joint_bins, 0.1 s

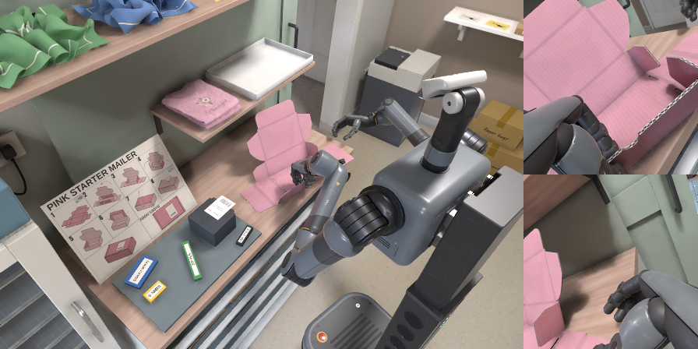R joints 12 36 12 79 99 -73 1, 574 -315 908, -10 91 -40, 99 10 -1, 40, tips 17 18 124, 26 75 125, 6 75 125, -15 76 121. L joints 17 20 -52 119 -5 -88 53, 473 -3 899, 3 -1 -100, -99 13 -3, 0, tips 17 -23 123, 23 -36 119, 6 -39 120, -13 -47 121. Torso joints 682. Base. Camera -211 750 1933, 55 -44 -71, -62 -78 0

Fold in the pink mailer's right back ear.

129 128 128 127 128 128 128 153 128 123 128 129 133 128 128 133 128 127 132 128 127 129 135 132 138 128 124 0 128 128 128 128 128 128 128 128 128 128 128 128 128 128 128 128
